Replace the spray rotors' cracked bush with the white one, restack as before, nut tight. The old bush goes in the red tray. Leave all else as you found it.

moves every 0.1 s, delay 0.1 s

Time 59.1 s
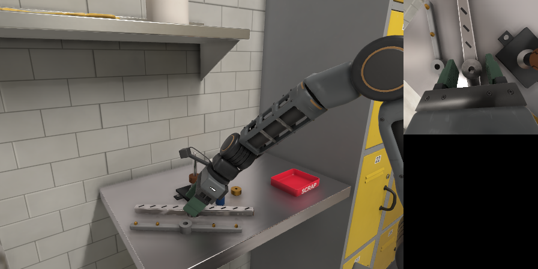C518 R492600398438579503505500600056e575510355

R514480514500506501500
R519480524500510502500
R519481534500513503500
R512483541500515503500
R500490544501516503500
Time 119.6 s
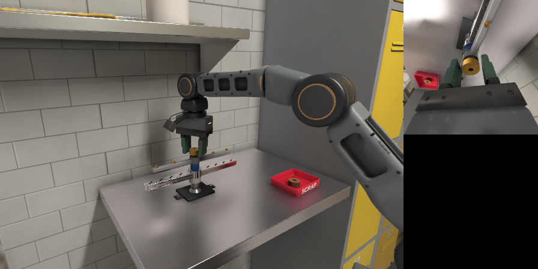C518 R494574426500600500403500526042e558525371

R500500500501445500500
R500500500500445499500
R500500500500445499500
R500500500500445500500
R500499500500445500500
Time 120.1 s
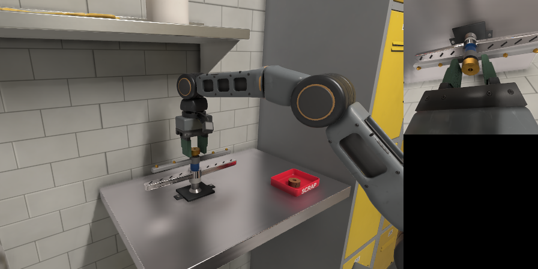C518 R494574426500600500421500438042e557525371

R500500500500444500500
R500500500500445500500
R500500500501445500500
R500500500501445500500
R500500500500445500500
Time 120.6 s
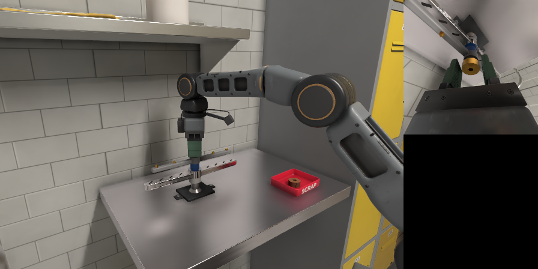C518 R494574426500600500524500403042e558525371

R500500500500445500500
R500501500500444500500
R500500500500445500500
R500500500501445500500
R500500500501445500500
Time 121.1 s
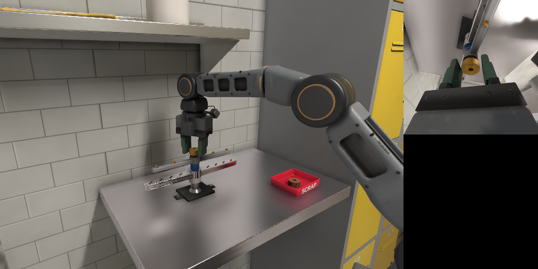C518 R494574426500600500592500462042e557525371

R500499500500445500500
R500500500500446500500
R500500500500453500500
R500499500501462500500
R500500500500478500500
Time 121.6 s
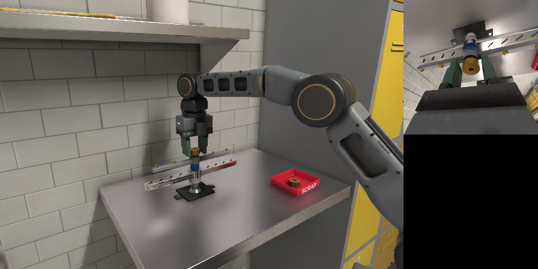C518 R494574426500600500585500553042e557525371

R501500500500492500500
hold
R500500500
R500500500500501500460
R500500500500501500460
R500500500500500500460
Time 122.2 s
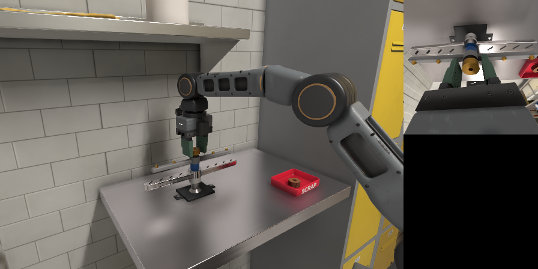C518 R494574426500600500577500564042e558525371

hold
R500500500500500500466
hold
R500500500500503500500
R500500500500515500500
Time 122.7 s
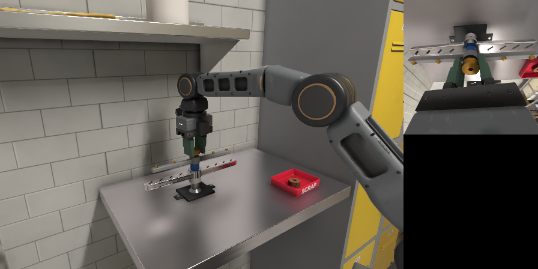C518 R494574426500600500577500563031e558525371

R500500500500530500500
R500500500500543500500
R500500500500551500500
R500500500499554500500
R500500500499555500500
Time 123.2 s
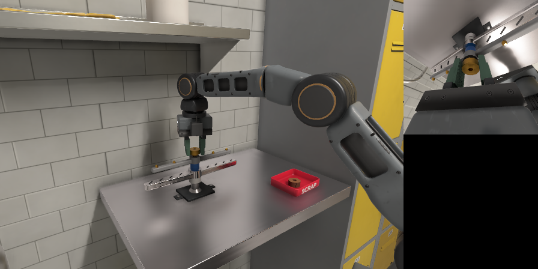C518 R494574426500600500600500498031e558525371

R500500500500556500500
R500500500500556500500
R500500500500555500500
R500500500500555501500
R500500500500555501500
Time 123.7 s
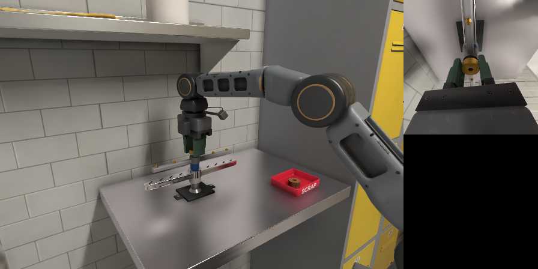C518 R494574426500600500548500413031e557525371

R500500500500555500500
R500500500500555500500
R500500500500555500500
R500500500500556500500
R500500500500555501500
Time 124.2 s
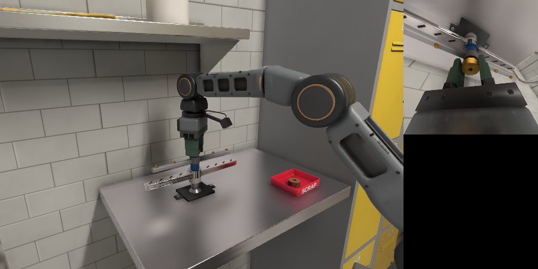C518 R494574426500600500449500414031e557525371

R500500500500555501500
R500500500500555500500
R500500500499555500500
R500500500499555500500
R500500500500556500500
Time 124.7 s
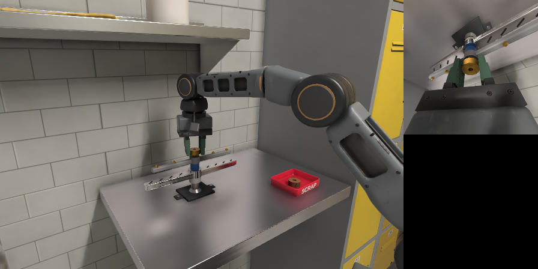C518 R494574426500600500400500500031e557525371

R500500500500556501500
R500500500500555501500
R500500500500555500500
R500500500500555500500
R500500500500555500500
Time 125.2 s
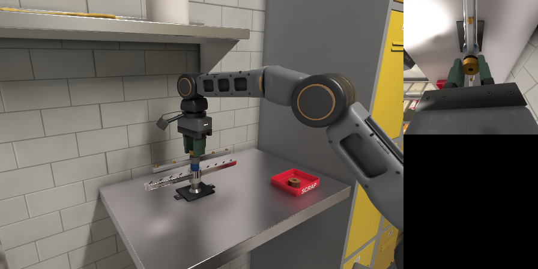C518 R494574426500600500449500586030e557525371

R500500500500555500500
R500500500500554500500
R500500500500548500500
R500500500500538500500
R500500500500522500500
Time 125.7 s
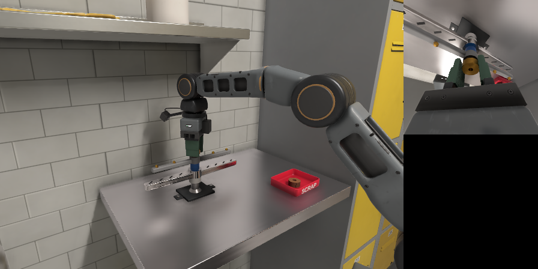C518 R494574426500600500541500591030e557525371

hold
hold
hold
R500500500500500500511
hold
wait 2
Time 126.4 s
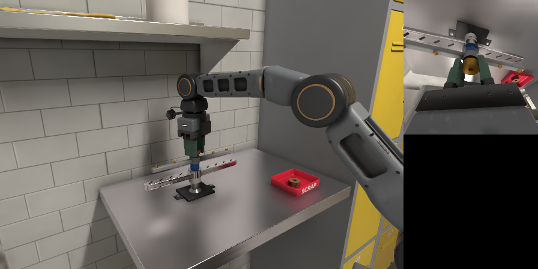C518 R494574426500600500553500585031e557525371

hold
hold
R500500500500492500500
R500500500500477500500
R499500500500462500500
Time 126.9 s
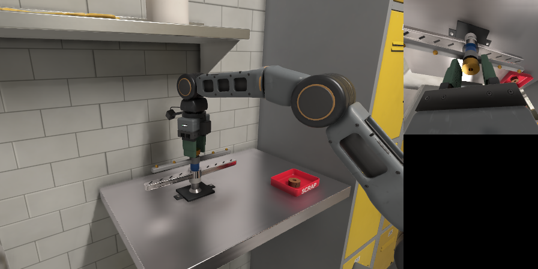C518 R494574426500600500549500587041e557525371

R500500500500452500500
R500500500500447500500
R500500500500446500500
R500500500500445500500
R500500500500445500500
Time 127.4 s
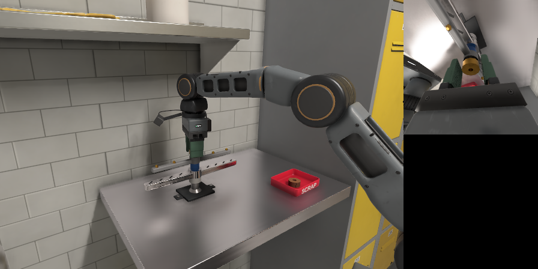C518 R494574426500600500454500589041e557525371

R500500500500445500500
R500500500500444500500
R500500500500445500500
R500499500500445500500
R500500500500445500500
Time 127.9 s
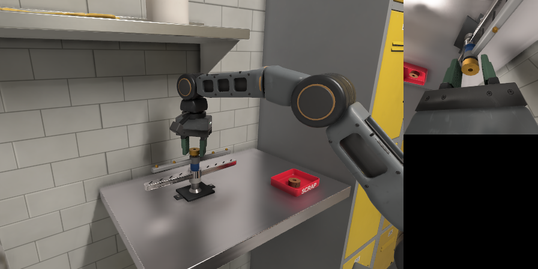C518 R494574426500600500401500516041e557525371

R500500500500445500500
R500500500500445500500
R500500500501445500500
R500500500501445500500
R500500500500445500500
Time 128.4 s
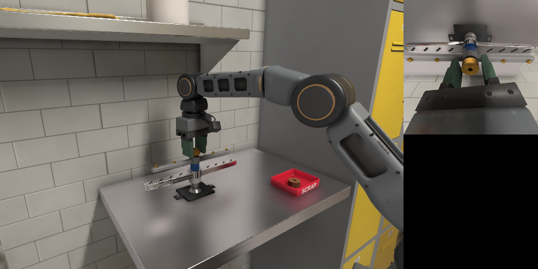C518 R494574426500600500445500417041e558525371

R500500500500445500500
R500500500500445500500
R500499500501445500500
R500500500501445499500
R500500500500445499500
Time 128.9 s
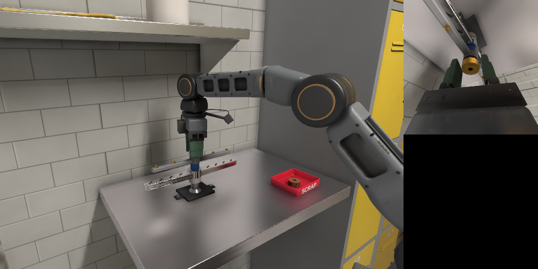C518 R494574426500600500543500410041e557525371

R500500500500445500500
R501500501500445500500
R501500500500445500500
R500500500500445500500
R500500500500445500500
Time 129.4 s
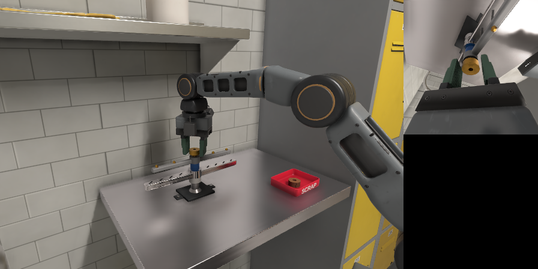C518 R494574426500600500598500481041e557525371

R500500500500449500500
R500500500500456500500
R500500500500469500500
R500500500500486500500
hold
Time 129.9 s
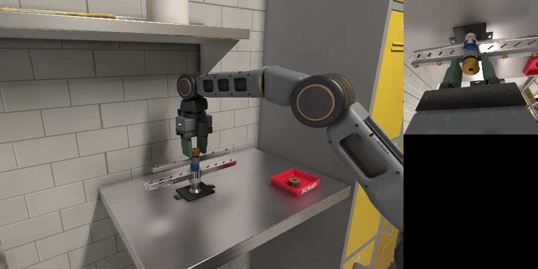C518 R494574426500600500577500563041e557525371

hold
R500500500500500500460
hold
hold
hold
hold
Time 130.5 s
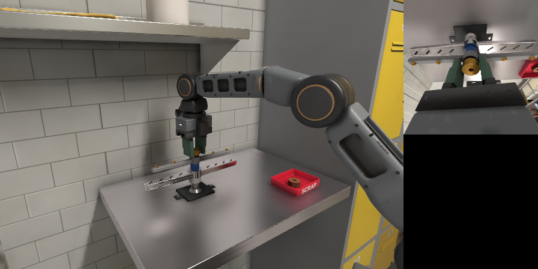C518 R494574427500600500577500564032e557525372

hold
R500499500500503501500
R500499500500516501500
R500500500500531500500
R500500500500543500500
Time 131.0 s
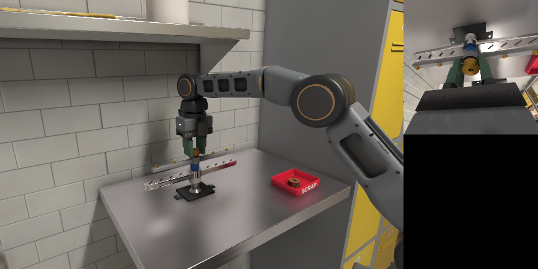C518 R494574427500600500587500550032e557525371

R500499500500551500500
R500499500500554500500
R500500500500555500500
R499500500500555500500
R499500500500555500500
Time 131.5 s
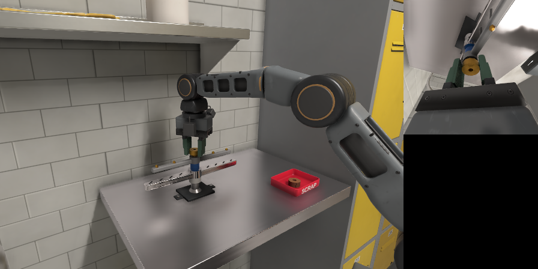C518 R494574427500600500585500448032e557525371

R499500500500555501500
R499500500500555501500
R499500500500555500500
R499500500500555500500
R499500500500555501500
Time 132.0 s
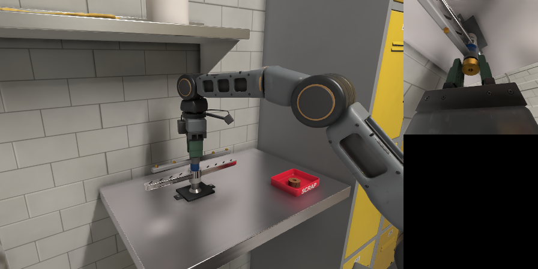C518 R494575426500600500509500400032e557525371

R499500500500555501500
R499500500500555500500
R499500500500555500500
R499500500500555501500
R499500500500555501500
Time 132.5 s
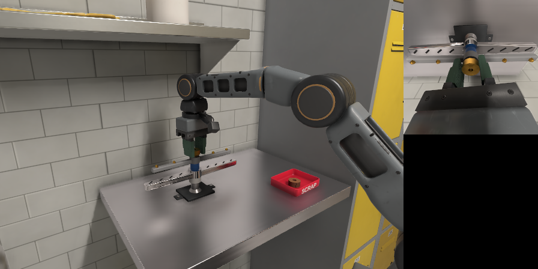C518 R494575426500600500413500450032e557525371

R499500500500556500500
R499500500500555501500
R499500500500555501500
R499500500500556501500
R500500500500555501500
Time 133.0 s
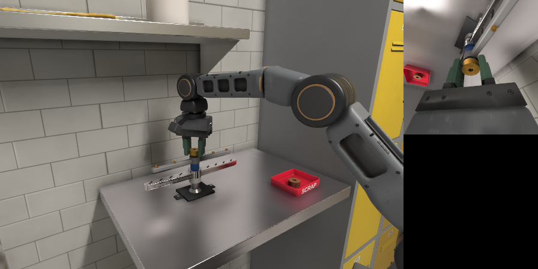C518 R494575426500600500409500541032e557525371

R500500500500555500500
R500500500500555500500
R500500500500555501500
R500500500500555501500
R500500500500554500500
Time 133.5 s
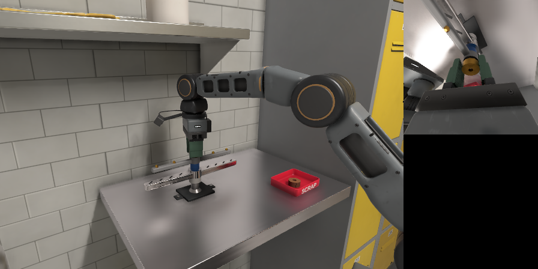C518 R494575426500600500488500599032e557525371

R500500500500548500500
R500500500500538500500
R500500500500522500500
R500499500500508500500
hold
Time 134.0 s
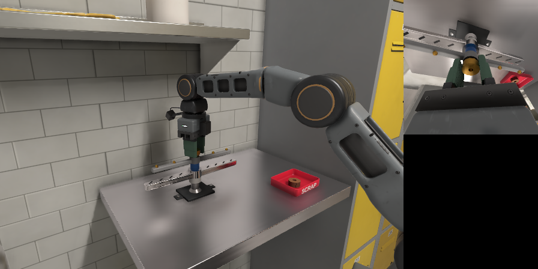C518 R494575426500600500552500585032e557525371

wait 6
R500498500500500500510
R500498500500500500509
hold
hold
hold
R500501500
R500501500500495500500
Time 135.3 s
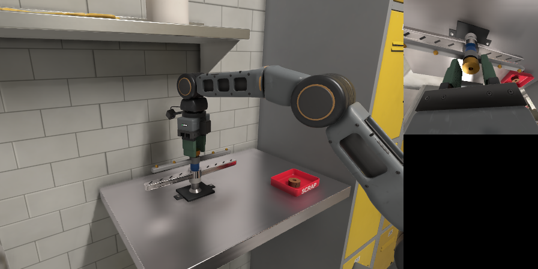C518 R494574426500600500552500585041e557525371

R500501500500485500500
R500500500500472500500
R500500500500460500500
R500500500500453500500
R500500500500451500500
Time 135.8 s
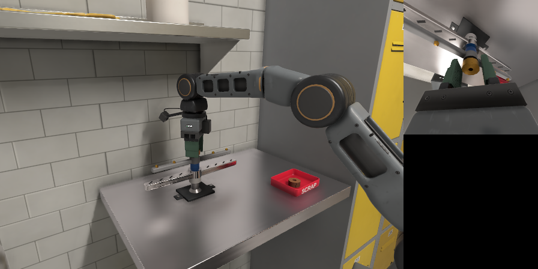C518 R494574426500600500507500600041e557525371

R500500500500451500500
R500500500500451500500
R500500500500451500500
R500500500500450500500
R500500500500456500500
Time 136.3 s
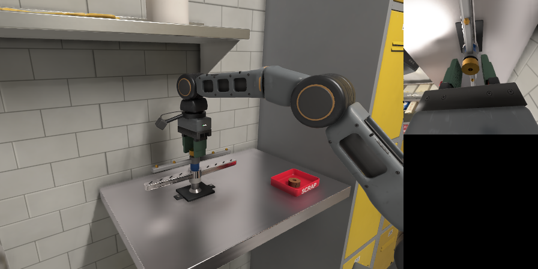C518 R494574426500600500424500565041e557525371

R500499500500466500500
R500499500500478500500
hold
hold
R500500500500500500500
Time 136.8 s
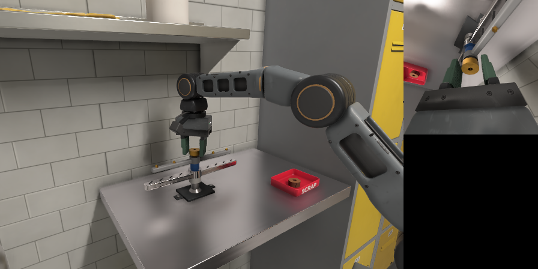C518 R494574426500600500403500526041e557525371

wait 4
R500501500
hold
hold
hold
R501500500500500500460
hold
R500500500
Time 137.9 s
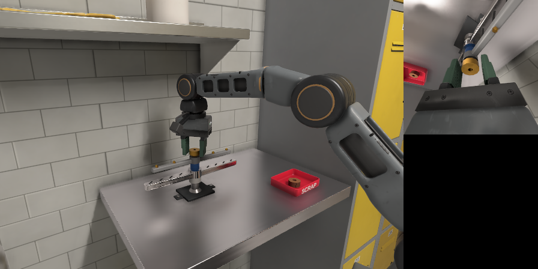C518 R494575426500600500403500526041e557525371

hold
hold
hold
R500500500500506500500
R500500500500515500500
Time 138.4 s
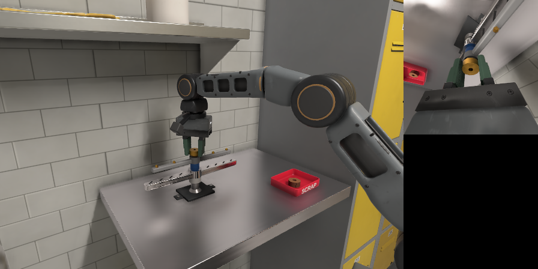C518 R494574426500600500403500525030e557525371

R500500500500525500500
R500500500500529500500
R500500500500529500500
R500500500500529501500
R500500500500527501500
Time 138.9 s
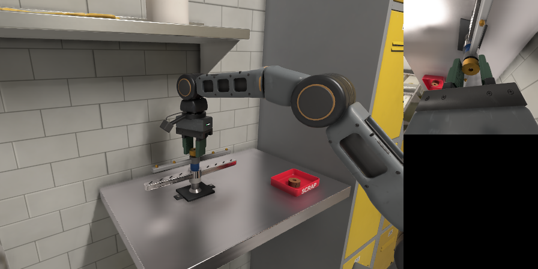C518 R494575426500600500424500564032e557525371

R500500500500524500500
R500500500500518500500
hold
R500500500500502500500
hold
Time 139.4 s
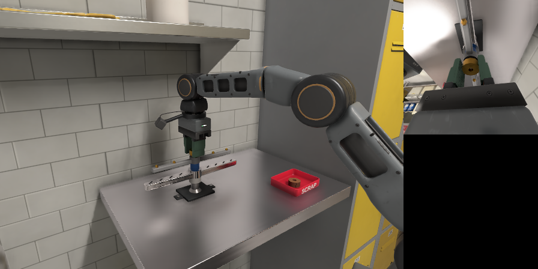C518 R494575426500600500443500582030e557525371

hold
R500500500500507500500
R500500500500515500500
R500500500500518500500
R501500500500521500500
R501500500500516500500
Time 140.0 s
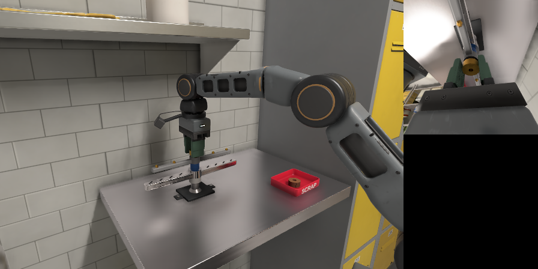C518 R494575426500600500456500590031e557525371

hold
hold
R500500500500504500529
hold
hold
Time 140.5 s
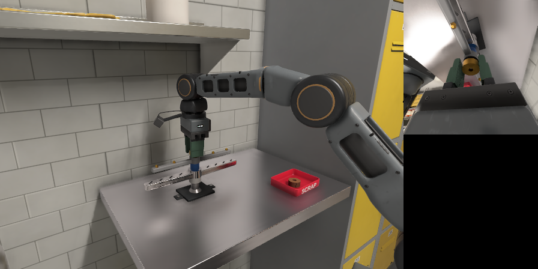C518 R494575426500600500462500593031e557525371

hold
hold
hold
R500499500
R501491500
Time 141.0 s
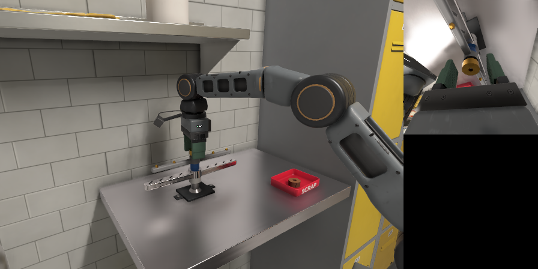C518 R494575426500600500465500594060e557525371

R501482499500500501500
R505475494498500505500
R511473488496500509500
R519477482495500514500
R524483477494500517500
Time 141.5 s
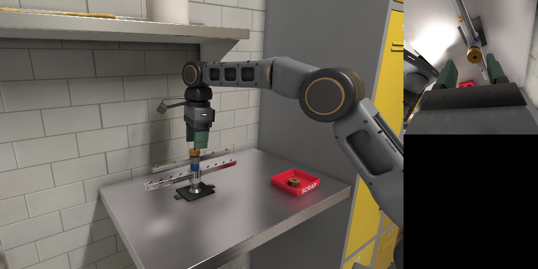C518 R496565424493600497466500594060e562521369

R526488474494500517500
R526490474493500517500
R525492476493500516500
R523493478494500514500
R518494482496500510500
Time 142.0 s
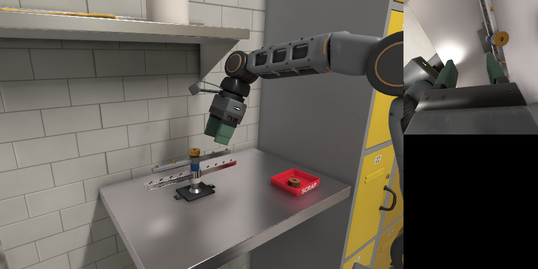C518 R510558410462591486466500594060e583508353

R514494487498499505500
R507497493499499502500
hold
R500500500
hold
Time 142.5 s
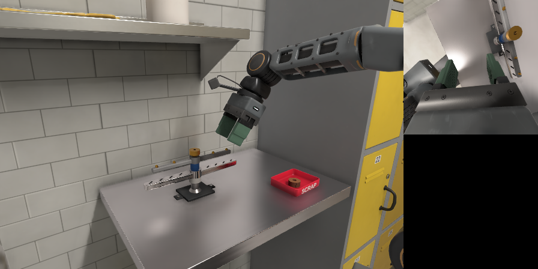C518 R516556404453586483465500594060e590506346

hold
hold
hold
hold
hold
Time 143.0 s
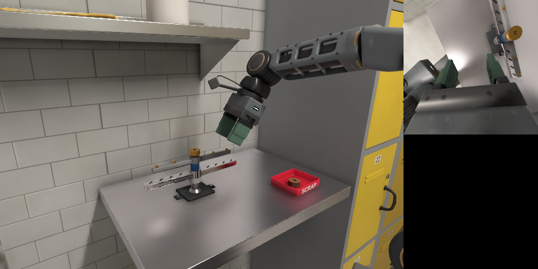C518 R516556404453587483465500594060e590506346

hold
hold
hold
hold
hold
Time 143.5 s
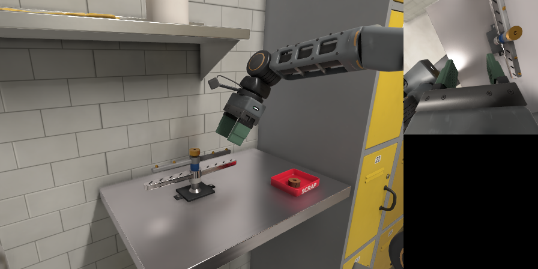C518 R516556404453587483465500594060e590506346

done
